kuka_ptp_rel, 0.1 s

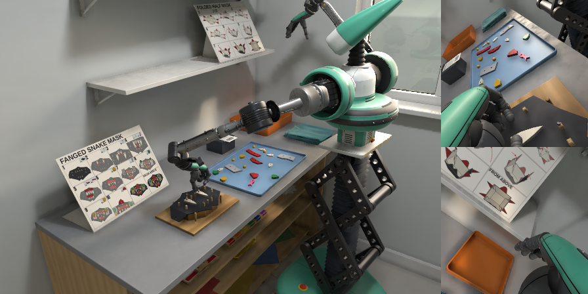R joints 106 53 -53 80 -104 104 -164, 509 -333 570, 0 0 -100, 99 10 0, 96, tips 15 -12 123, 21 106 124, 4 106 125, -13 107 122, -28 104 102. L joints 75 77 -107 54 143 -82 -119, 341 547 84, -7 -4 -100, -16 99 -3, 10, tips 17 -30 107, 18 -65 108, 6 -44 74, -10 -40 65, -22 -40 58. Torso joints 352. Base. Camera -637 1414 827, 65 -65 -40, -71 -70 -2

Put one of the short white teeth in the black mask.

L: PTP_REL {A1 1.40, A2 1.68, A3 0.67, A4 3.41, A5 -1.54, A6 0.47, A7 2.53}
L: GRIP(13.5)
